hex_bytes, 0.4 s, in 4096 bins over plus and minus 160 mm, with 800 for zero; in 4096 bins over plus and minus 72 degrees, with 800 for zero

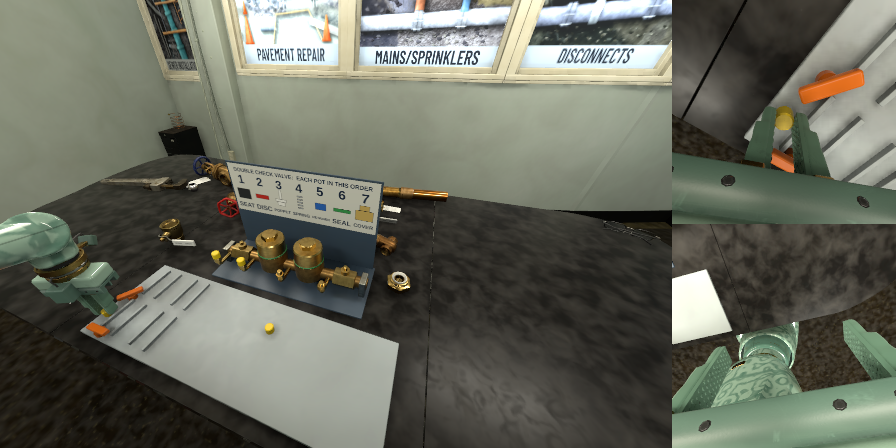R 304 93 94, 1 100 0, 94 0 -35, 110. L -526 472 324, 0 100 -1, 100 0 7, 18. Base. Head 6 36. Camera 501, 0 59 81, 100 0 0

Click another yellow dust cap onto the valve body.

8008008008008008000007FF819667800800800EE1800800800800800
